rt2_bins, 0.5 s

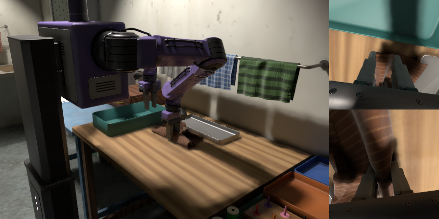R 422 -34 16, 0 -1 -100, -100 1 0, 29. L 413 125 122, 0 0 -100, 100 -1 0, 31. Base. Camera -330 -939 536, 58 75 -32, 79 -62 -1

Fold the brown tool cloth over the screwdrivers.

0 128 128 128 128 128 128 183 128 128 128 128 128 128 170 128 128 128
